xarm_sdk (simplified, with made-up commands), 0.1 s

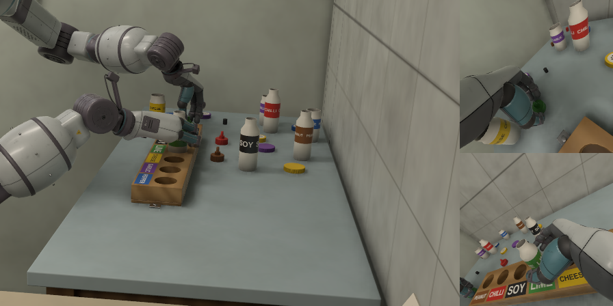R 611 182 85, 9 88 -47, 99 -10 -1, 65, tips 22 15 153, 34 100 155, 9 100 154. L 547 566 28, 1 2 -100, -23 -97 -2, 43, tips 21 -26 153, 34 -90 154, 9 -90 155. Base. Camera 1040 -1432 554, -17 94 -29, 98 20 7
right.set_servo_cartesian([611.3, 182.3, 84.8, -179.1, -62.3, 83.4])
right.set_gripper_position(461)
right.move_thumb(21.7, 15.2, 153.4)
right.move_index(33.7, 100.2, 154.8)
right.move_middle(8.7, 100.1, 154.5)
left.set_servo_cartesian([547.4, 566.1, 28.4, -178.6, 0.0, -13.5])
left.set_gripper_position(307)
left.move_thumb(21.4, -26.4, 152.9)
left.move_index(33.7, -89.5, 154.4)
left.move_middle(9.0, -90.1, 154.8)
base.move(0.0, 0.0, 0.0)

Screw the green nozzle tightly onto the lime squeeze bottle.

right.set_servo_cartesian([612.5, 190.1, 80.6, -180.1, -62.1, 84.3])
right.set_gripper_position(463)
right.move_thumb(21.6, 14.9, 153.5)
right.move_index(33.7, 100.0, 154.8)
right.move_middle(8.6, 100.3, 154.5)
left.set_servo_cartesian([547.3, 565.8, 20.8, -178.6, -0.1, -13.6])
left.move_thumb(21.6, -26.2, 152.9)
left.move_index(33.8, -89.3, 154.5)
left.move_middle(8.9, -90.0, 154.8)
base.move(0.0, 0.1, 0.0)
